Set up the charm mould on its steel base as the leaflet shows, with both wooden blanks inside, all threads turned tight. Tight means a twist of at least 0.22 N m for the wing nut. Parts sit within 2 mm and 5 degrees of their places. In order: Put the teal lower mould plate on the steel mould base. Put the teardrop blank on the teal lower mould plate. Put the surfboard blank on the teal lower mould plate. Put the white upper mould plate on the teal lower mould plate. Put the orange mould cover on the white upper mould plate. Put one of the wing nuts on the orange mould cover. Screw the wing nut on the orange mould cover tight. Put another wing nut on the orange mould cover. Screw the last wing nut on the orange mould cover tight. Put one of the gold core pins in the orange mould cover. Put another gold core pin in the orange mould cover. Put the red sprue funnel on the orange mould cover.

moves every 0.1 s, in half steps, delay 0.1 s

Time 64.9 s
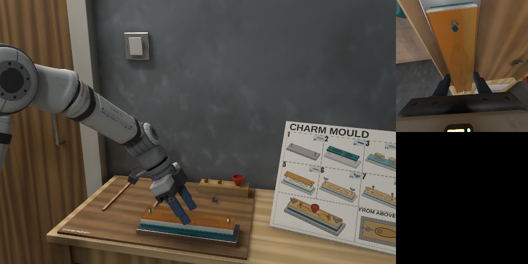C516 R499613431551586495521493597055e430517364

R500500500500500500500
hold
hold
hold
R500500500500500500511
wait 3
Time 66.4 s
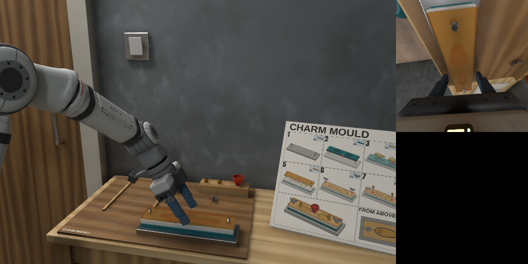C516 R499611432550586495523492597063e430517363

R518464546531540521500
R524482561537552527500
R526498566541558529500
R526506566541558529500
R526510568543558529500
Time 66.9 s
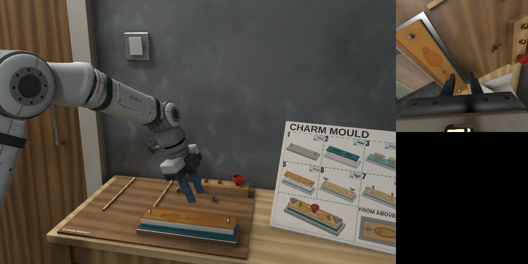C516 R504605444531595505561476575032e438521369

R527514568542556531500
R527518568542556531500
R527520568542556533500
R527522570542556533500
R529524565540554532500
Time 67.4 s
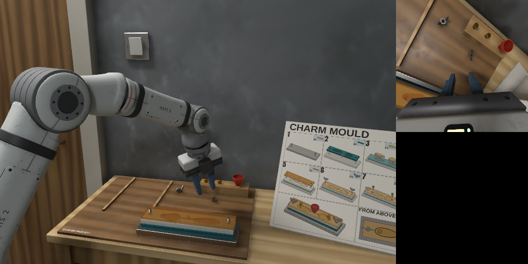C516 R511609462512595529594480527032e449529376

R526524560535546529500
R522522548530538525500
R514520534521526518500
R507514522513516511500
R503508510
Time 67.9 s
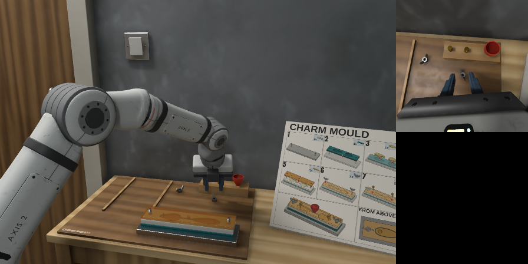C516 R516615474505587548600499492032e455535380

R501502503502502501500
hold
hold
hold
R501518498
R499536497
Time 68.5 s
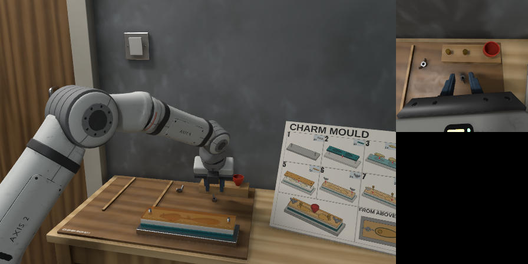C516 R516615475505587550599500490032e455535380

R499544497
R500532500
R500518500
hold
hold
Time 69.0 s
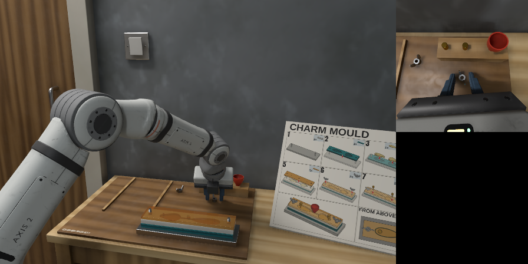C516 R516623475505587549599500490032e456537382

R501498498500500500476
hold
hold
hold
hold
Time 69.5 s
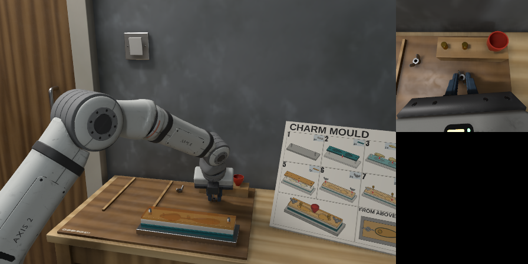C516 R516623475505587549599500490014e456537381

hold
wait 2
R500488500
R498476499501498498500
R493468496498482489500
R489472490493464477500
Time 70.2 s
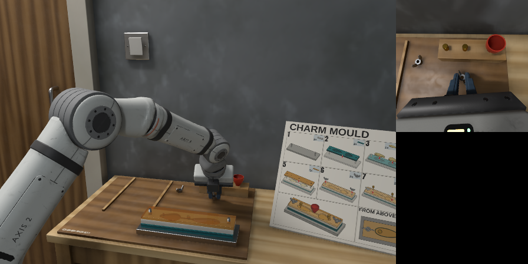C516 R516619474505587549600497494014e455535380

R484478486490446467500
R480482483488434462500
R477484482486430461500
R479488480486428461500
R479488480486428461500
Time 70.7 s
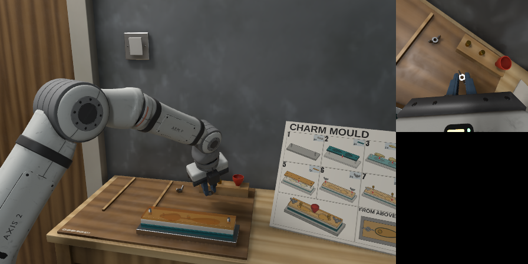C516 R511615470508589544583469547014e451531378

R479490480483428463500
R479488482483428463500
R479490482485426463500
R479490480484426465500
R481490481482426464500
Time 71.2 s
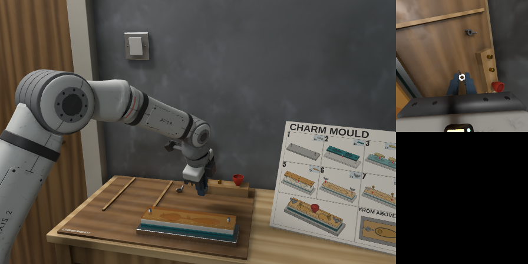C516 R506612465512592538526460588014e446527374

R481492481482426466500
R479492482482426466500
R479492482482426466500
R479490482482426466500
R481492481481426468500
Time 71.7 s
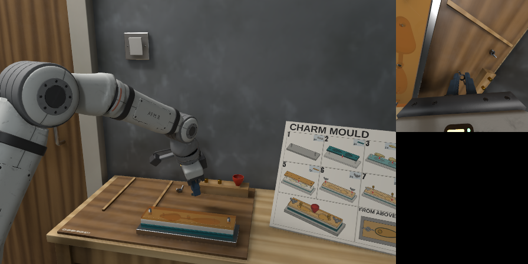C516 R501611461517593533457477587014e440523371

R481492481481426470500
R480494483479426470500
R480492483479426470500
R479492480479426470500
R479492480479426470500
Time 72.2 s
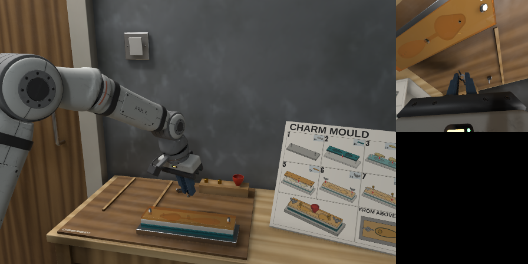C516 R496609456522593529410508544014e436520368

R479494482476426471500
R480494483476426471500
R482494483475426473500
R481492481475426473500
R480492483474426472500
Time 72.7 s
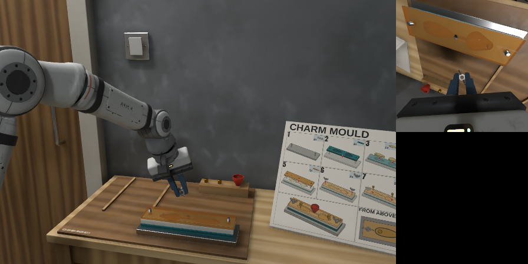C516 R492607452528593526408534478014e431517363

R479494482474426472500
R480494483474426472500
R480494483471426473500
R480494483471426473500
R480496483471428473500
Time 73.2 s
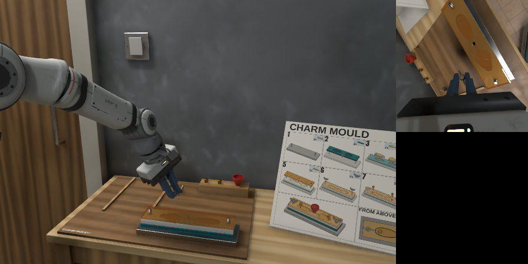C516 R487606448534591524451539422014e426515359

R480496483471428473500
R480496483469428473500
R480496483469428473500
R480496483469428475500
R482498485470434477500
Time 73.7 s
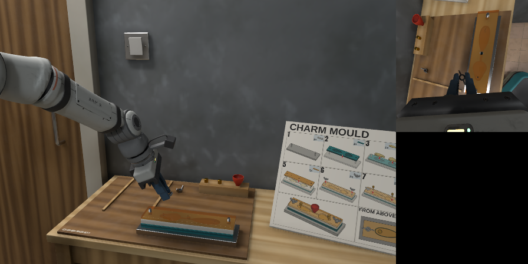C516 R482605443541588524516519403014e422513354

R486500487474444478500
R489502490480458483500
R492504493487472489500
R495502496493486496500
R498502499
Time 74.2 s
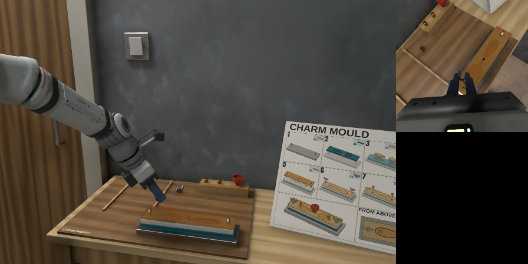C516 R479606441544587524548500413014e420512351

hold
R500500500500500500500
hold
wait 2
R484502490
R468504483
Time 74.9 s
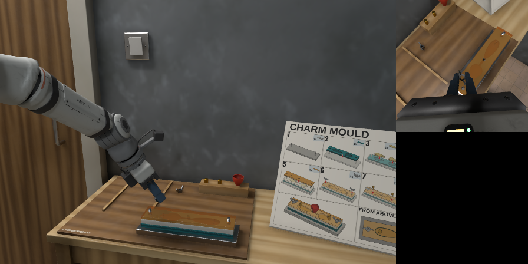C516 R479606441544587524549500413014e420512351

R464510481
R473512487
R487512494499500502500
R495504496
hold
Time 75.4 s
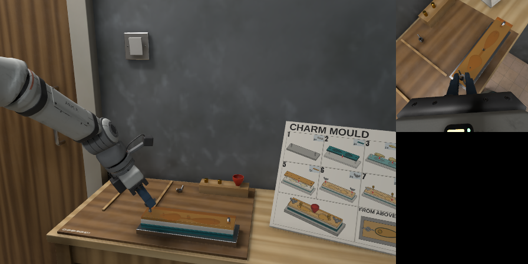C516 R473608438543587524549500413014e418511348

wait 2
R500500500
R500504500
R500506500
R500508500
R500508500
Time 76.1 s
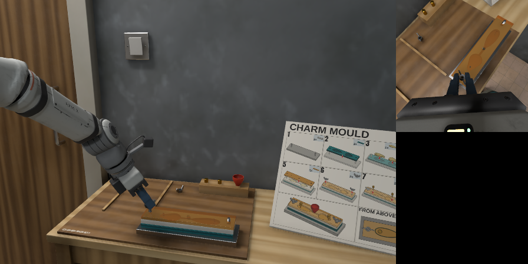C516 R473609438543587524549500413014e418511349

R500510500
R500510500
R500500500
hold
hold
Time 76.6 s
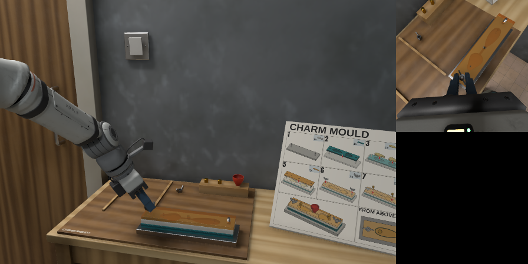C516 R473610437543587524549500413014e418511349

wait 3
R500500500500502500500
R502500501500512500500
R502500501500524500500
R502500501500530500500
R502500501500532500500
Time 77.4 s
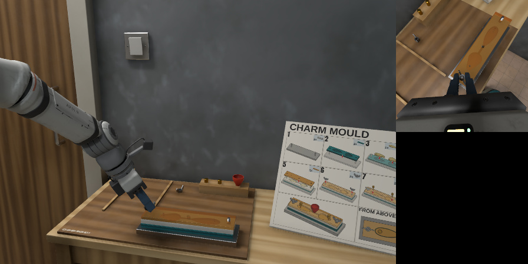C516 R473610437546587519539500408014e418512352

R502500501500532500500
R502500501500534500500
R502500501500532500500
R502500501501530498534
R502500501501520498500
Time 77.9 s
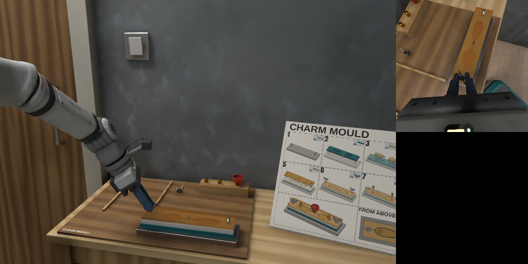C516 R473610437549587506513499401014e419513357

hold
hold
hold
hold
hold
